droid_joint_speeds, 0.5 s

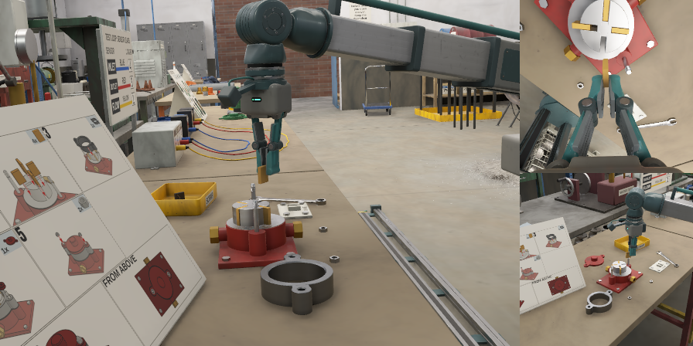R joints -24 100 164 164 0 -99 152, 762 317 127, 2 1 -100, 78 -62 1, 5. Torso joints 522. Base. Camera 829 1253 302, -5 -98 -20, -100 7 -5

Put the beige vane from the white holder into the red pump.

[-0.01, -0.04, 0.001, 0.001, 0.00, 0.03, 0.03, 1.00, 0.000, 0.000, 0.000, 0.000]
